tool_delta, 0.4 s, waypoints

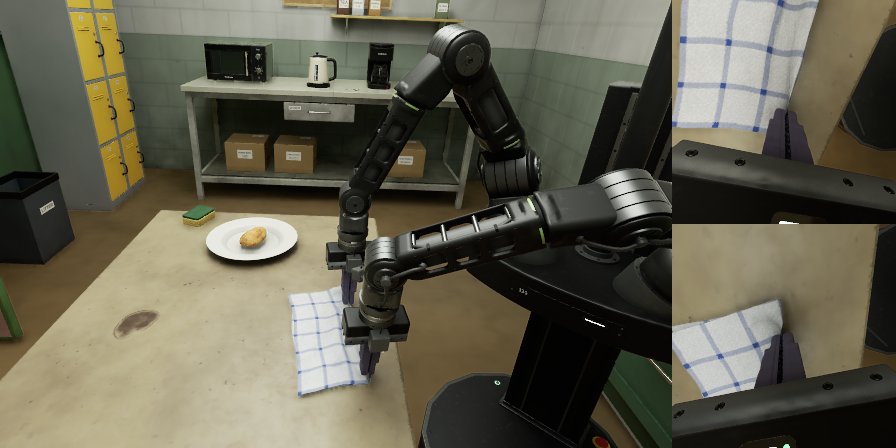R 51 599 807, -1 100 0, 99 1 15, 2. L 82 596 587, -3 99 15, 99 1 15, 2. Camera 618, 2 44 90, 100 -4 0

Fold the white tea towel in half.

R500501500499500500528 L500502500499500500528
